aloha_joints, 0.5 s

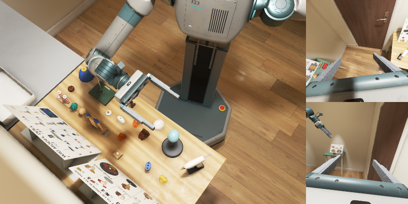R joints 32 31 -18 126 -95 54 -16, 562 -42 538, 32 94 -7, 94 -33 -5, 128. L joints 62 115 -34 140 -93 73 36, 398 535 609, 65 21 -73, 9 -98 -20, 128. Torso joints 870. Base. Camera 978 92 1423, -44 -18 -88, -32 95 -3
[1.084, 2.005, -0.589, 2.437, -1.620, 1.275, 0.636, 1.00, 0.560, 0.541, -0.313, 2.199, -1.655, 0.949, -0.274, 1.00, 0.870, 0.000, 0.000, 0.000]

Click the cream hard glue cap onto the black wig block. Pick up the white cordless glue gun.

[0.857, 1.724, -0.441, 2.438, -1.635, 1.475, 0.470, 0.55, 0.492, 0.622, -0.387, 2.319, -1.872, 1.103, 0.175, 0.63, 0.869, 0.000, 0.000, 0.000]
